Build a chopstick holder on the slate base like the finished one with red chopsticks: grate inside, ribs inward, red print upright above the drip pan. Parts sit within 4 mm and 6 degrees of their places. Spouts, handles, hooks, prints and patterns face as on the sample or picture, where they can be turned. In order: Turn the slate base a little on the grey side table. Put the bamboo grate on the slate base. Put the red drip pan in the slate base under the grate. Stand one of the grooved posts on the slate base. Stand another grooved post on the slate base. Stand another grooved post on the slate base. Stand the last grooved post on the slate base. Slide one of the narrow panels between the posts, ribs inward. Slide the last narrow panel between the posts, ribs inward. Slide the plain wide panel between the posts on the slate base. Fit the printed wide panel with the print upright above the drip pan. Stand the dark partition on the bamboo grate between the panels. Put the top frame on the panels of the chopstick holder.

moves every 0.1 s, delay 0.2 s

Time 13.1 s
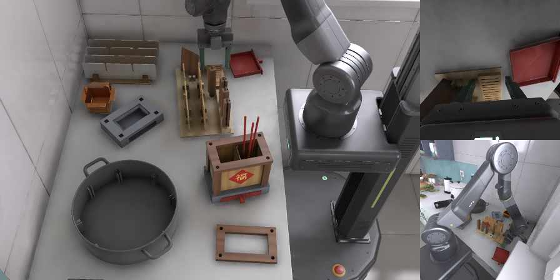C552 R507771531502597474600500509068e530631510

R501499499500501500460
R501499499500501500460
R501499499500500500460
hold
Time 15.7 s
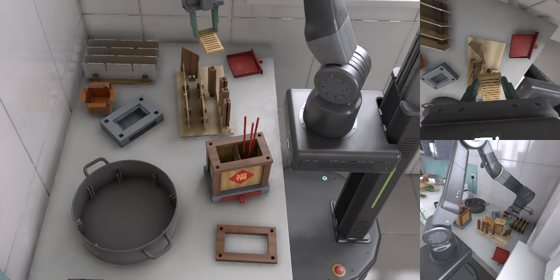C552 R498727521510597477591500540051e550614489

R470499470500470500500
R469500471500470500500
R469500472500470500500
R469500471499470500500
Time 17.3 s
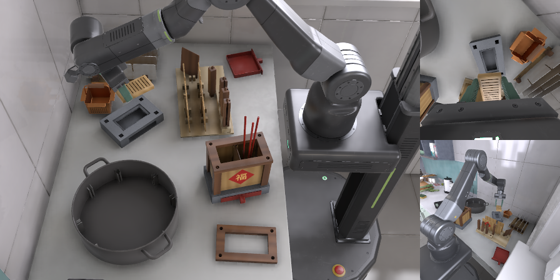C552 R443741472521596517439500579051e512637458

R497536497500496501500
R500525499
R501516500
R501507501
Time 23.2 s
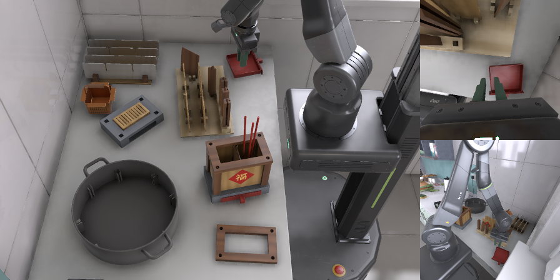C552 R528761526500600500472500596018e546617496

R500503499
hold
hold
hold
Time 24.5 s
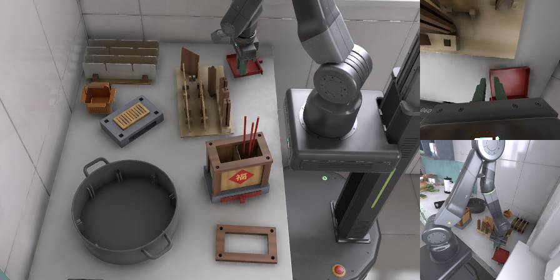C552 R528769526500600500472500596018e539622500

R500504500
hold
R501500499
R501500499500500500482
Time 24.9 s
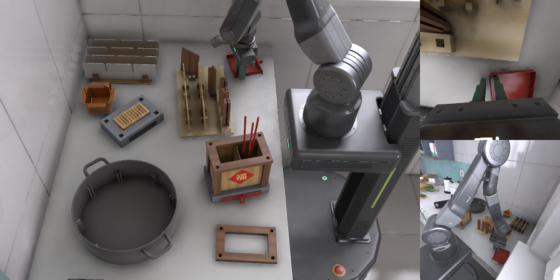C552 R528773526500600500472500596018e534626502

hold
hold
hold
hold
hold
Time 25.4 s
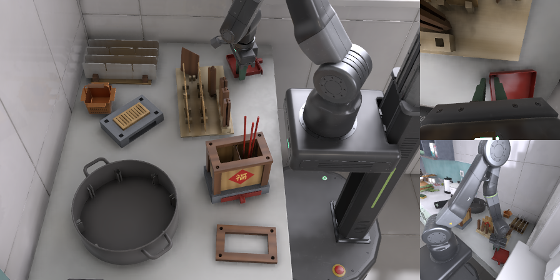C552 R528774526500600500472500596012e534626503

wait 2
R500499495500503501500
R500499490500507501500
R501500483500511500500
R501500479500514500500
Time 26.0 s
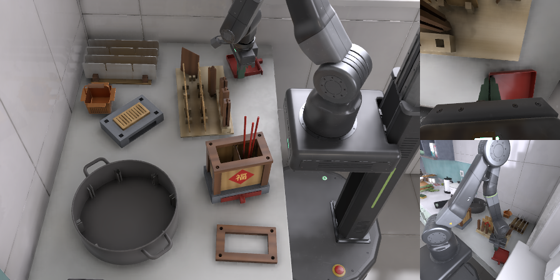C552 R528774525500600500474500597001e534625502

R501500481500513500500
R501500487500509500517
R500499493500504500500
hold
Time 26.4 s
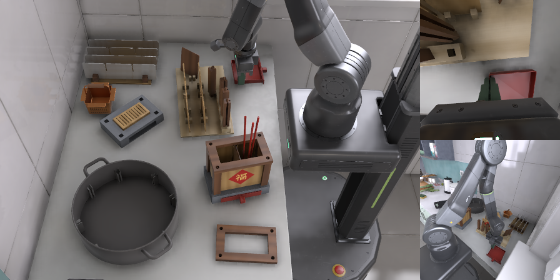C552 R528774518500600500492500600001e532625497

hold
hold
hold
hold
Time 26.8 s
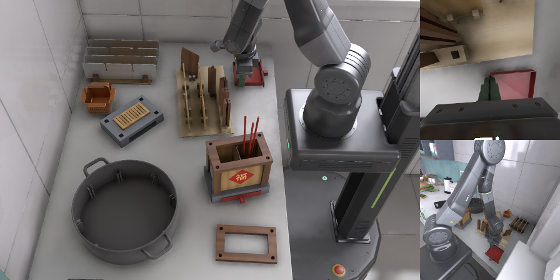C552 R528774516500600500496500600001e532625496

hold
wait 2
R501493500
R502485501500500500515
R510477505
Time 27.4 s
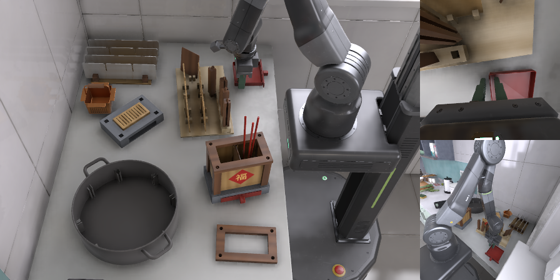C552 R528773516500600500496500600018e532625496

R521475511
R533483518
R539495522
R536501521
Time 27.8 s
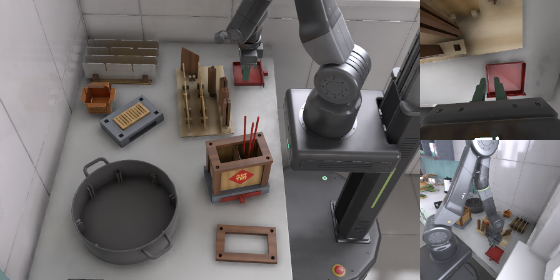C552 R532765519500600500496500600027e543618494

R529504517
R517507510
R506509503
R501506500
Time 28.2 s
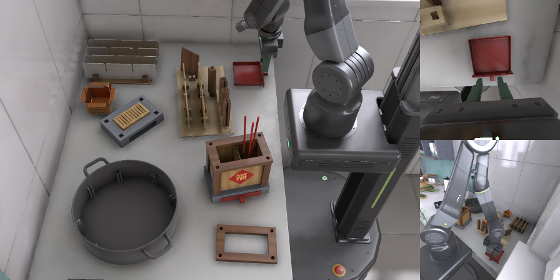C552 R547764528500600500496500600033e552617502

R500502499
R500500499
hold
hold
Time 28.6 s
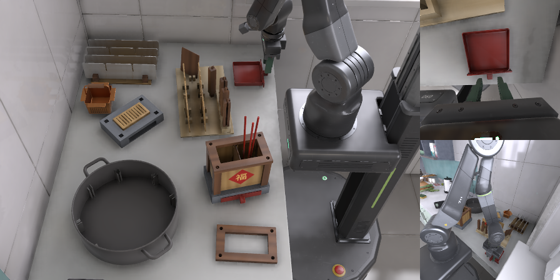C552 R549767529500600500496500600033e550619505

R500506499
R500512499
R500515500
R500514500
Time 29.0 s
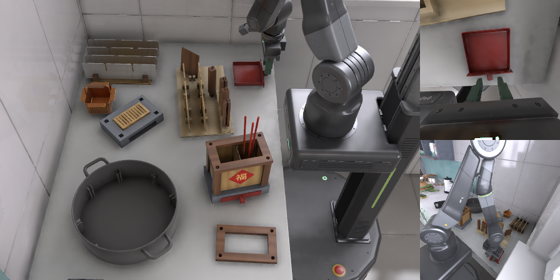C552 R549769529500600500496500600033e549620506

R500510499
R500505499
hold
hold
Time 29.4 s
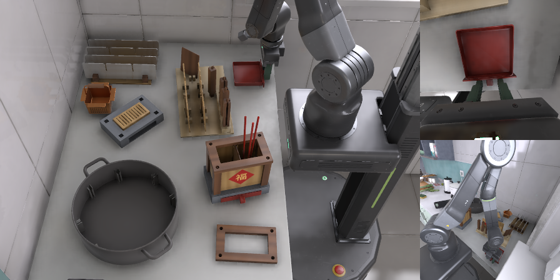C552 R549774529500600500496500600033e543624512

R501500499500500500467
hold
hold
hold
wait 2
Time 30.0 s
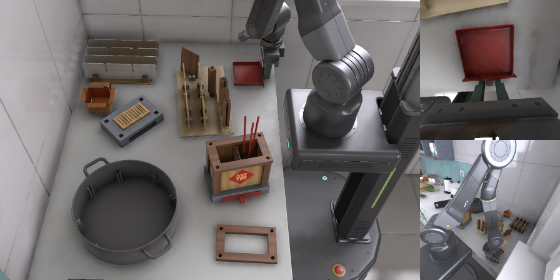C552 R549774529500600500496500600014e543625512

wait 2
R500491499
R500481499
R499468497
R497457495500501500500
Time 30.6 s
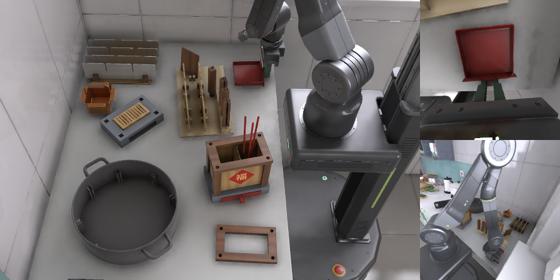C552 R549773529500600500496500600014e544624511

R494451491500503500500
R490451488500504500500
R484455482500505500500
R479459476500506500500
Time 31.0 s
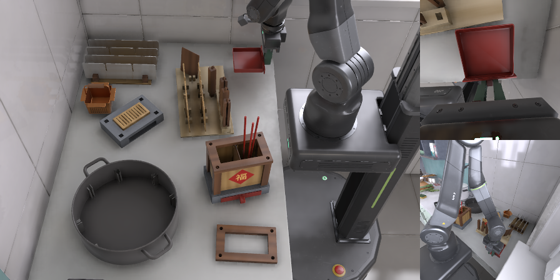C552 R547755527500600500498500600014e560611494

R474466471500507501500
R471473467499508501500
R468481465499510500500
R465488463499510500500
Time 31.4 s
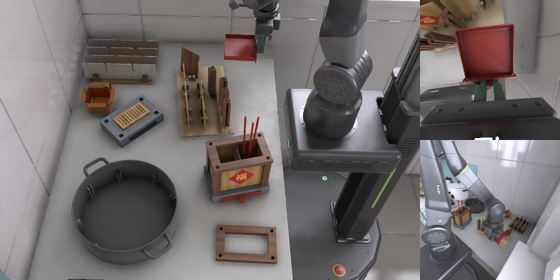C552 R539737517500600501507499600014e577605475

R464494461499510500500
R464497461499511501500
R464500461499511501500
R463501461499511501500
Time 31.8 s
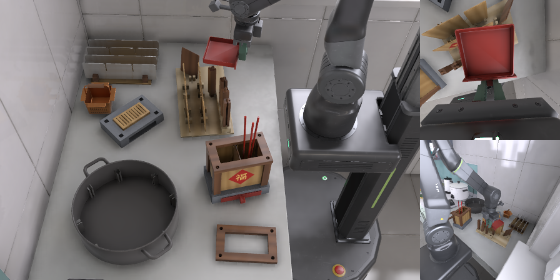C552 R524731501500600501522499598014e580605470

R463501460499511500500
R464501460500510500500
R464503461500510501500
R464505461499511501500
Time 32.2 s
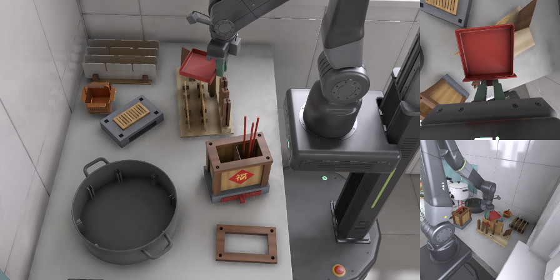C552 R509730483500600500538500592014e572606468

R465510462499511500500
R466515463499510500500
R467523465499509501500
R470530468500509501500
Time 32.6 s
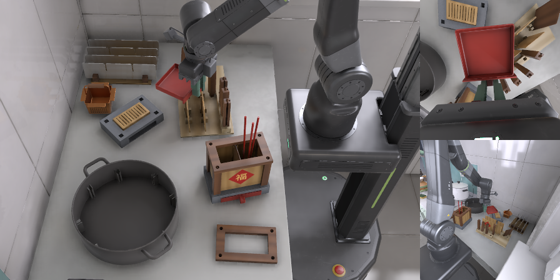C552 R494732466501600501552499585014e559609462

R475537472500508501500
R480543477499506501500
R485547484499505501500
R490549490
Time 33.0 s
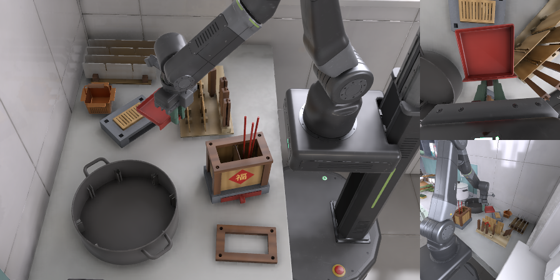C552 R481745451500600501563499577014e542616453

R495544494500502500500
R498536497
R500525500
R500515501
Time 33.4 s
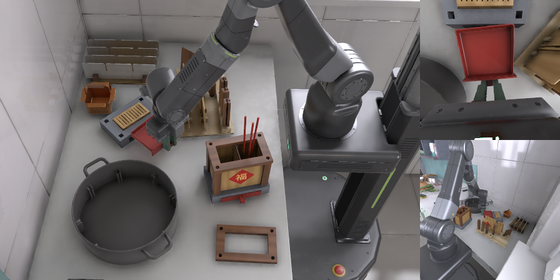C552 R476765445500600500567500574014e525628446

R501507501
hold
hold
hold
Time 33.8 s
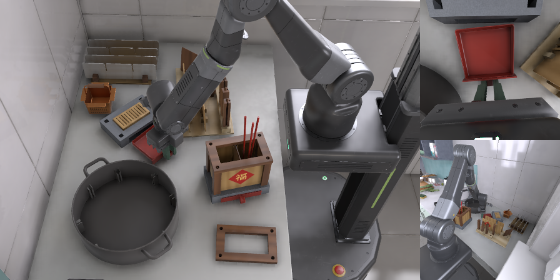C552 R475773445500600500568500574014e519633444

hold
hold
R501500501
hold
R501499501
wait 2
R499500503
R498500505
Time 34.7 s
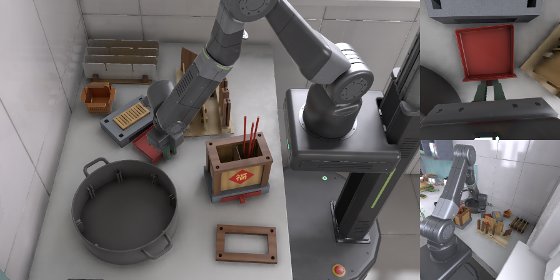C552 R475773445500600500568500574014e519633444

R497499505
R498499504
R499500504
R500500505
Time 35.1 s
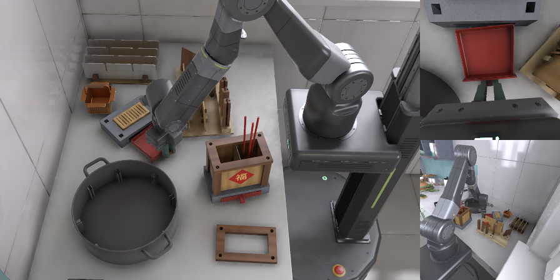C552 R474773447500600500568500574014e519633445

R498499504500502500500
R496499502500504500500
R494499502500505500500
R493499503500505501500
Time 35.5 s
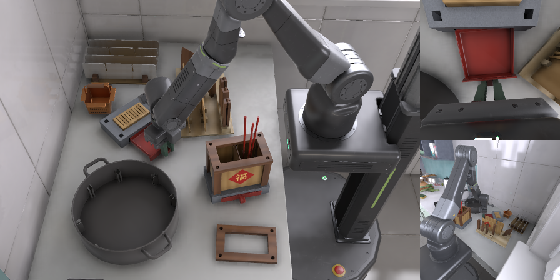C552 R473773448500600500568500573014e518634446

R495499503
hold
R501499500
hold
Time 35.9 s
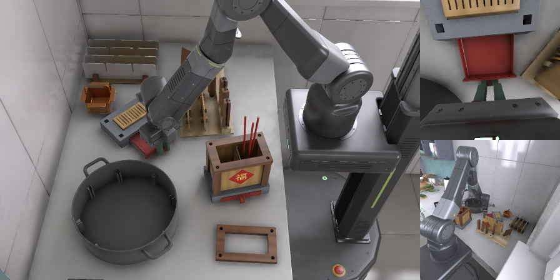C552 R470773449500600500572500569014e517634446

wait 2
R495499506500500500509
R489499513
R484500519
R481499522
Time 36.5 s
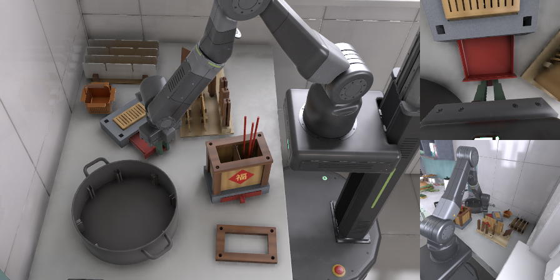C552 R469773450500600500572500569014e516635447

R479499523500500500509
R481499521500500500509
R487499515
R494499508
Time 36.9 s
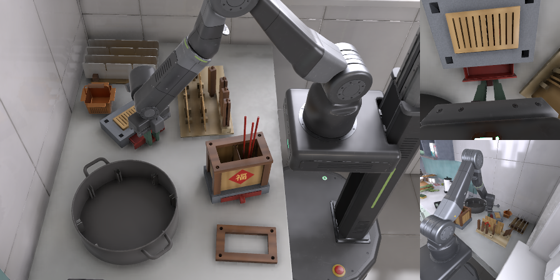C552 R461773459500600500572500569014e512638453

R498499503501500501509
hold
R500499501500500500500
hold
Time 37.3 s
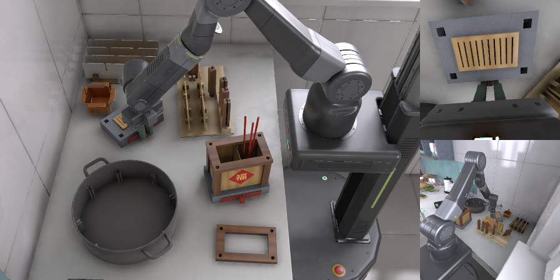C552 R457773463500600500573500569015e510639455

hold
R501499500
hold
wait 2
R501499501500500500512
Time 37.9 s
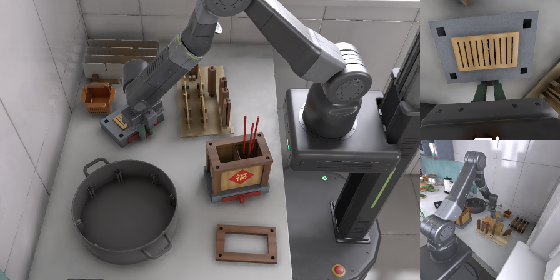C552 R457773463500600500573500569015e510639455

hold
hold
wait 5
R500492500
R500482501
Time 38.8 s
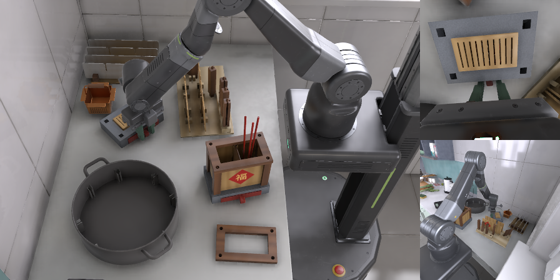C552 R457773463500600500573500569027e510639455

R503468503
R508457506500501500507
R516454512500503500500
R523458518500504500500
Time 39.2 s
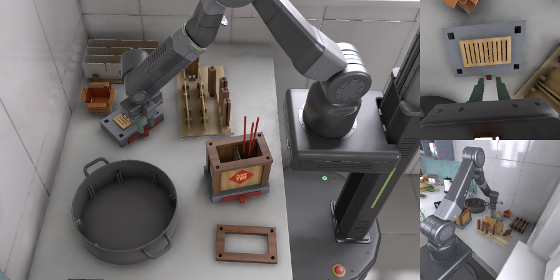C552 R457763464500600500573500569027e515634456

R530466524500505500500
R535475528500506500500
R539481530500506500500
R540484532500506500500
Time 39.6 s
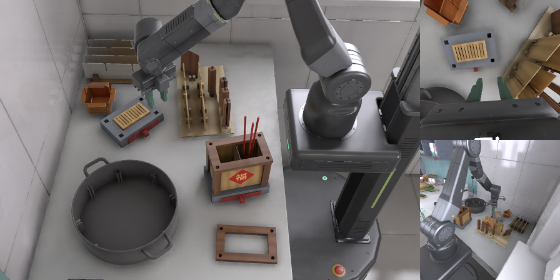C552 R468746473500600500577500564034e530622462

R540485532500506499500
R540486532501507499500
R540486532501507500500
R540486531500506500500
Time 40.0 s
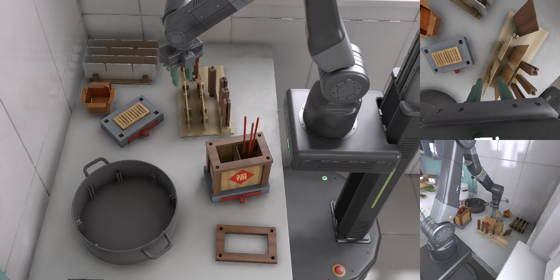C552 R485739487500600499583501556034e545614469

R536491528500505499500
R529498523501505499500
R517505514
R506509505
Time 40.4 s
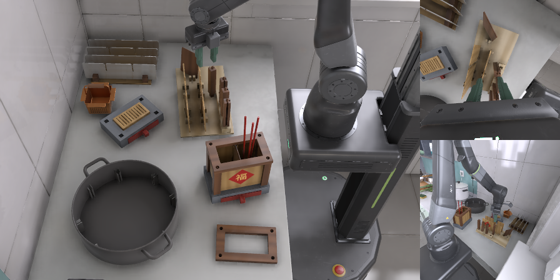C552 R502734501500600500588501548034e559609473

R501508500500500500500
hold
hold
R500500500
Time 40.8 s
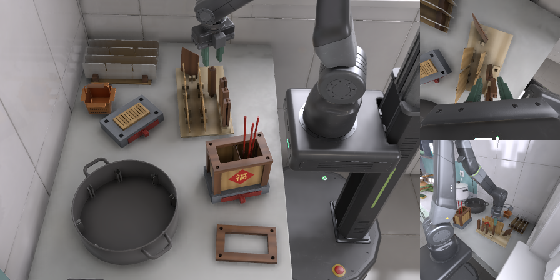C552 R504738503500600500588500547034e558609475

hold
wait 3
R500499499
R500500498
hold
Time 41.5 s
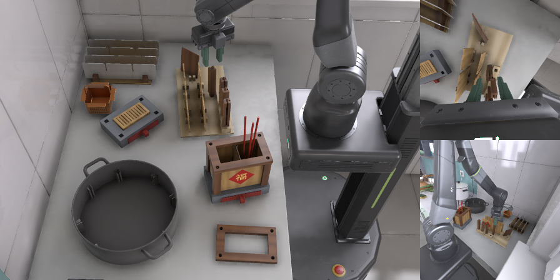C552 R504738503500600500588500547034e558609475

hold
hold
R501508499
R501517499
R501523499
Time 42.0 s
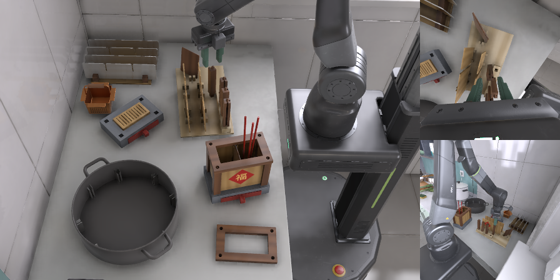C552 R504738503500600500588500547034e558609475

R501524500
R500516500
R500508500
hold
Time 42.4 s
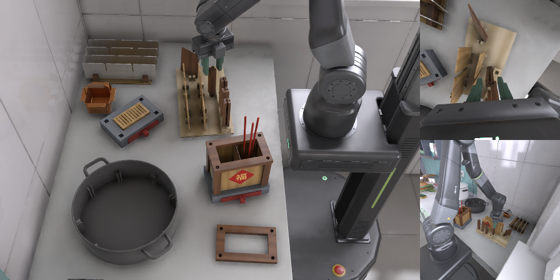C552 R504747503500600500588500547034e550612476

hold
R501499499500500500467
hold
hold
hold
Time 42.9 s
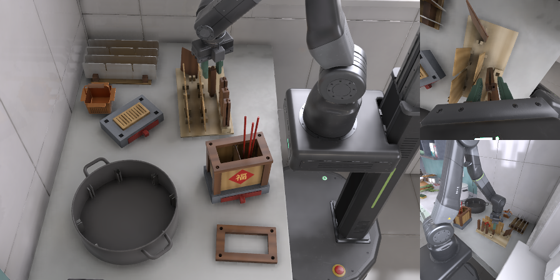C552 R504749503500600500588500547034e548613477

hold
hold
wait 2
R501492500
R501483500
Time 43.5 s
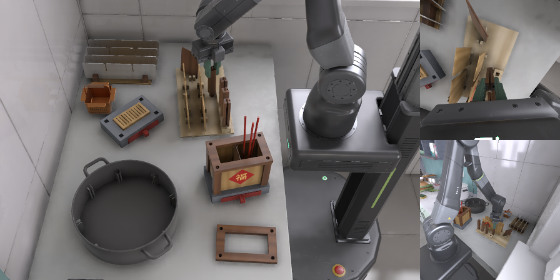C552 R504749503500600500588500547017e548613477

R500469499
R499457499500498500500
R497451497500494500500
R492451495500490500500
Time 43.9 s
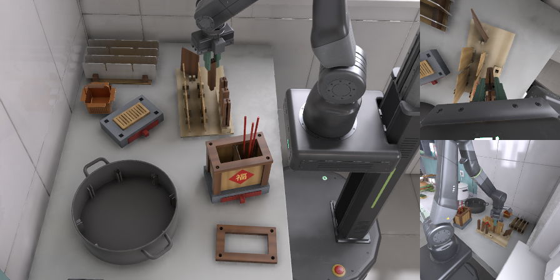C552 R504739502500600500588500547017e555610475

R486454492500482500500
R481459490500476499500
R478469488500473499500
R477479487500471500500
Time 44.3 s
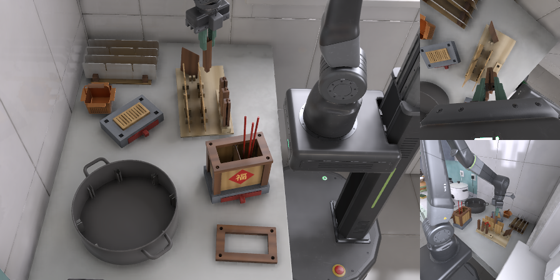C552 R500718500500600500576500565017e569606472

R477487487500470500500
R477491488500470500500
R477495487499470500500
R477498487499470500500
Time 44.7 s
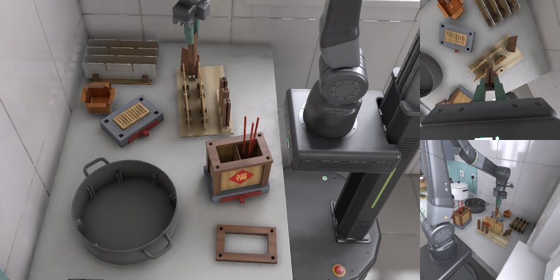C552 R489709494500600500540499592017e568607470

R477501487500470501500
R477503487500470501500
R477507487500470500500
R477512488500471500500
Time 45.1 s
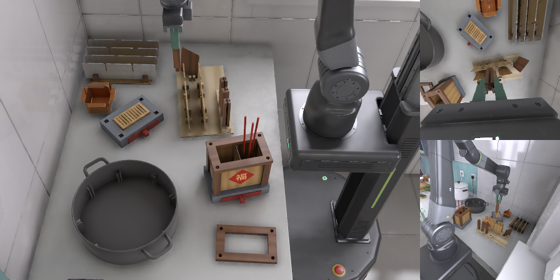C552 R479709488500600500494500600017e560608469

R478520488500471501500
R479528488500472501500
R482538490500476500500
R487544492500482500500
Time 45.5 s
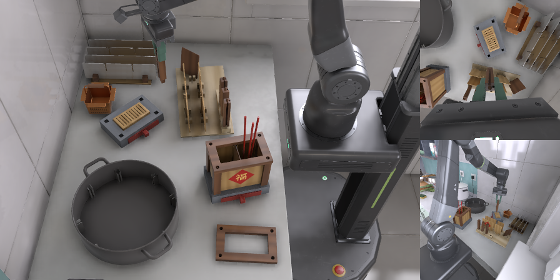C552 R468716482500600500451500587017e550612468

R493542496500489501500
R498536498500495501500
R500525499
R501514500
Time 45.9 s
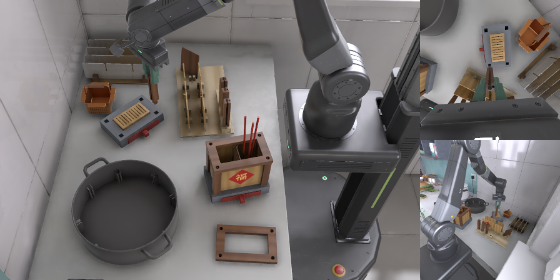C552 R463735479500600500432500573017e536618466

R501506500
R501502500
hold
hold
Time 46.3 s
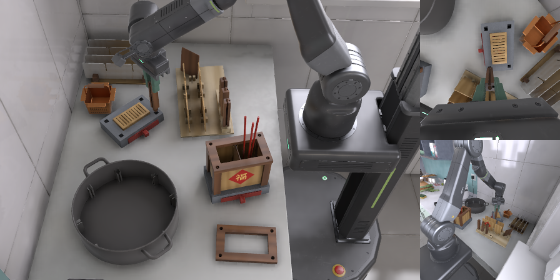C552 R463741479500600500431500573017e531621466

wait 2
R501501500499499500500
R502503500499499499500
R502504500
R501504500
R501504500
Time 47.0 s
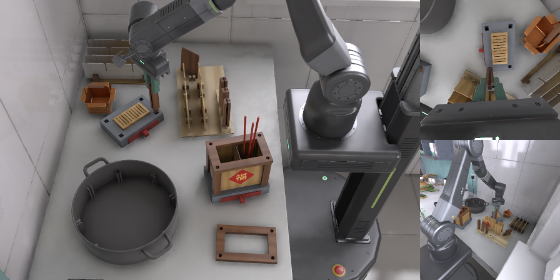C552 R463742479501600500431501572017e531621466

R501503500
R501502500
hold
hold
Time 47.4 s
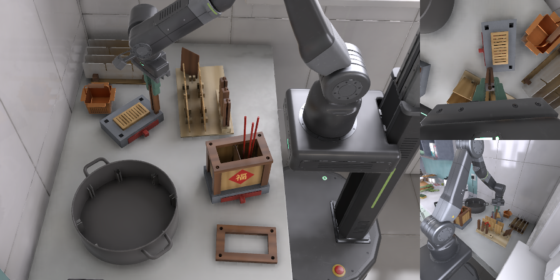C552 R463743479501600500431501572017e529622466

R501509500
R501515500
R501521500
R501524500
